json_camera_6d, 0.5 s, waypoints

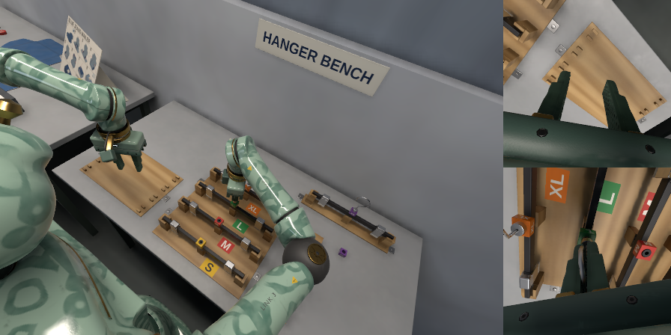R -52 93 740, -13 63 76, -12 75 -65, 3. L -348 -5 652, -14 64 76, -99 -12 -8, 40. Base. Camera 751, 14 -63 -76
{"right": {"position": [-0.052, 0.093, 0.740], "rotation": [0.984, 0.178, 0.023, -0.121, 0.753, -0.647], "gripper": 0.003}, "left": {"position": [-0.348, -0.005, 0.652], "rotation": [-0.044, 0.762, -0.647, -0.990, -0.122, -0.076], "gripper": 0.040}, "base": [0.000, 0.000, 0.000]}

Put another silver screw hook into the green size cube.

{"right": {"position": [-0.052, 0.094, 0.741], "rotation": [0.977, 0.215, -0.008, -0.169, 0.742, -0.649], "gripper": 0.056}, "left": {"position": [-0.348, -0.005, 0.653], "rotation": [-0.046, 0.761, -0.647, -0.989, -0.124, -0.075], "gripper": 0.040}, "base": [0.000, 0.000, 0.000]}
